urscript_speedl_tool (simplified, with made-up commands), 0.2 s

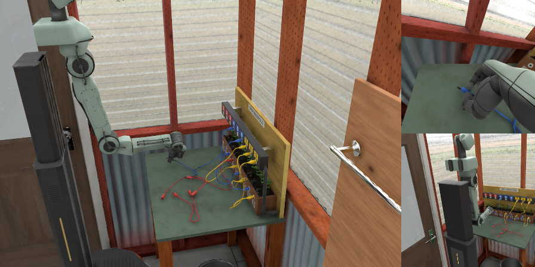R -194 1088 1821, -33 94 12, 37 2 93, 0, tips 22 42 129, 24 67 131, 8 54 77, -13 52 69. Base. Camera 1121, -1 45 89, 100 2 0

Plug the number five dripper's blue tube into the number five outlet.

speedl(in_tool([-0.040, -0.021, -0.128, 0.26, 0.12, 0.63]), a=5)
rq_move(255)
set_thumb([0.000, 0.000, 0.000])
set_index([0.000, 0.000, 0.000])
set_middle([0.000, 0.000, 0.000])
set_ring([0.000, 0.000, 0.000])
set_base([0.000, 0.000, 0.00])
